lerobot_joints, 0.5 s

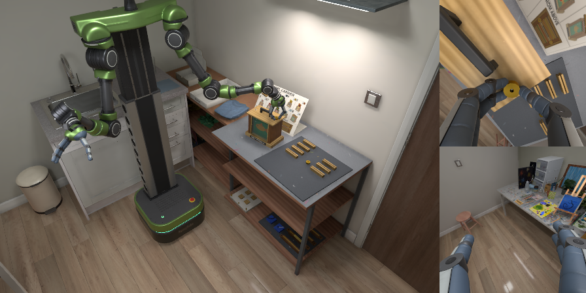R joints 56 10 132 57 -94 77, 473 -557 499, 71 -50 -50, -57 -82 0, 126, tips 0 -75 146, 12 74 147, -12 74 147. L joints 44 23 80 -8 -63 -168, 505 641 209, 0 0 -100, 58 82 0, 16, tips 0 17 145, 12 -16 146, -12 -15 146. Torso joints 781. Base. Camera 1652 -627 1331, -64 45 -63, 60 80 -4
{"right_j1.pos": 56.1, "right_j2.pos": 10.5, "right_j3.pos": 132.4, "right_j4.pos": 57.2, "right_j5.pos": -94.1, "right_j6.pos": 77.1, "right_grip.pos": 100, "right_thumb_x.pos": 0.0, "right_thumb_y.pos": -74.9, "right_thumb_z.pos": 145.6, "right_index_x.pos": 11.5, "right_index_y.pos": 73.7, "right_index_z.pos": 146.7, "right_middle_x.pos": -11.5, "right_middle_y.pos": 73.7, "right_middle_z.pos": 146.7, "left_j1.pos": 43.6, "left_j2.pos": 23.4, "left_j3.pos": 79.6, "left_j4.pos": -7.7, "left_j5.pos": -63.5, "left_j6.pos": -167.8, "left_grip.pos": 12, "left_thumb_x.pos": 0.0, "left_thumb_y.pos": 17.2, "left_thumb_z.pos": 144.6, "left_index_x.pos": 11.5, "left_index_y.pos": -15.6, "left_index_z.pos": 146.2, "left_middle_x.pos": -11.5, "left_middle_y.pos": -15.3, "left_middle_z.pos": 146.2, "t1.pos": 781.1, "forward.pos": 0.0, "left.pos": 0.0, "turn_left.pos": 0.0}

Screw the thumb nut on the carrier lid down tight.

{"right_j1.pos": 56.1, "right_j2.pos": 10.5, "right_j3.pos": 132.4, "right_j4.pos": 57.2, "right_j5.pos": -94.1, "right_j6.pos": 77.1, "right_grip.pos": 100, "right_thumb_x.pos": 0.0, "right_thumb_y.pos": -74.8, "right_thumb_z.pos": 145.6, "right_index_x.pos": 11.5, "right_index_y.pos": 73.6, "right_index_z.pos": 146.7, "right_middle_x.pos": -11.5, "right_middle_y.pos": 73.6, "right_middle_z.pos": 146.7, "left_j1.pos": 41.3, "left_j2.pos": 24.9, "left_j3.pos": 77.3, "left_j4.pos": -21.3, "left_j5.pos": -68.2, "left_j6.pos": -146.1, "left_grip.pos": 17, "left_thumb_x.pos": 0.0, "left_thumb_y.pos": 21.1, "left_thumb_z.pos": 144.9, "left_index_x.pos": 11.5, "left_index_y.pos": -18.4, "left_index_z.pos": 146.8, "left_middle_x.pos": -11.5, "left_middle_y.pos": -18.3, "left_middle_z.pos": 146.7, "t1.pos": 781.2, "forward.pos": 0.0, "left.pos": 0.1, "turn_left.pos": 0.0}
